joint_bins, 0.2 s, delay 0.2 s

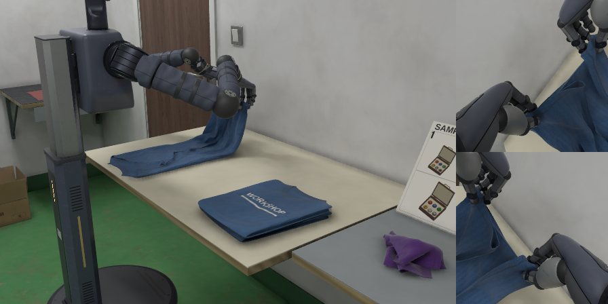R joints 58 35 -59 105 40 -75 39, 593 -99 1001, 9 0 -100, 94 34 9, 4, tips 15 34 126, 23 53 126, 4 53 128, -13 48 122, -28 49 109. L joints 67 34 -70 103 41 -71 46, 598 81 1002, 10 0 -100, -94 33 -9, 0, tips 15 -39 125, 22 -53 126, 4 -51 126, -13 -47 122, -27 -48 110. Torso joints 744. Base. Camera -549 -1759 1489, 51 80 -32, 84 -55 -2

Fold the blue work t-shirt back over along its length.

128 127 128 125 128 129 127 0 128 128 128 128 128 128 128 128 128 128 128 128 128 128 128 128 127 128 126 129 129 127 0 128 128 128 128 128 128 128 128 128 128 128 128 128 128 128 128 92 128 128
